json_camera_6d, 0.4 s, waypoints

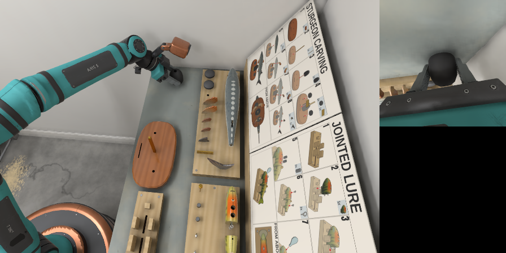R -58 -206 997, 65 28 70, -16 -86 49, 56. Base. Camera 1645, -3 -50 -87
{"arm": {"position": [-0.058, -0.206, 0.997], "rotation": [-0.740, 0.432, 0.516, -0.159, -0.858, 0.489], "gripper": 0.056}, "base": [0.000, 0.000, 0.000]}

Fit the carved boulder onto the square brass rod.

{"arm": {"position": [-0.082, -0.149, 0.870], "rotation": [-0.748, 0.370, 0.551, -0.068, -0.869, 0.490], "gripper": 0.046}, "base": [0.000, 0.000, 0.000]}
